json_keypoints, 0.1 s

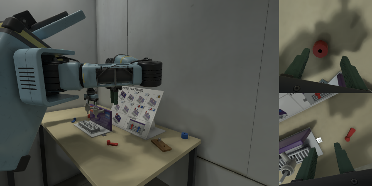R 410 -275 207, 1 0 -100, -58 -82 0, 34. L 643 83 72, 0 0 -100, 0 -100 0, 60. Base. Camera -307 -712 376, 92 36 -14, 37 -93 1
{"right": {"points": [409.5, -274.2, 326.5, 426.0, -252.5, 206.6, 394.7, -296.5, 206.5]}, "left": {"points": [643.5, 82.5, 192.0, 643.0, 42.5, 71.9, 643.3, 123.0, 72.0]}, "base": [0.0, 0.0, 0.000]}

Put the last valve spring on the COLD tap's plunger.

{"right": {"points": [408.7, -332.5, 313.1, 426.0, -311.4, 193.2, 392.8, -354.1, 193.1]}, "left": {"points": [643.6, 82.4, 192.1, 643.0, 42.5, 72.0, 643.3, 122.9, 72.2]}}
